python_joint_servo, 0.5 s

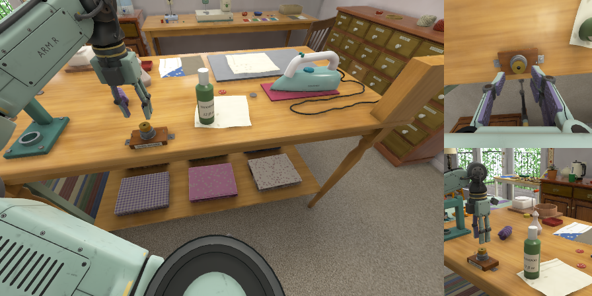R joints -74 110 69 93 -112 -108 155, 667 195 121, 0 0 -100, -2 -100 0, 50. Torso joints 590. Base. Camera 234 -8 414, 67 -7 -74, -10 -100 0
arm.servo_j([-1.295, 1.925, 1.210, 1.617, -1.957, -1.892, 2.709])
arm.gripper.move(0.050)
torso.move(0.590)
base.move(0.000, 0.000, 0.000)

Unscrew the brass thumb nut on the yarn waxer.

arm.servo_j([-1.303, 1.866, 1.276, 1.691, -1.907, -1.822, 2.685])
